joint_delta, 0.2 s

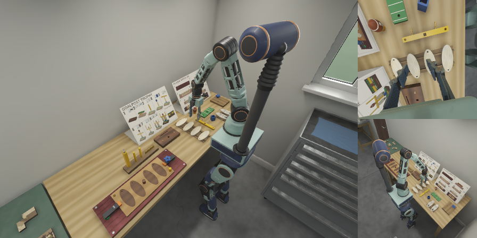R joints -31 19 -37 136 24 31 63, 357 -10 115, 0 2 -100, -100 -2 0, 60. Torso joints 434. Base. Camera -223 813 942, 51 -56 -65, -74 -67 0

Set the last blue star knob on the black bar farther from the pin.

R623518518468498511336500 B500500500
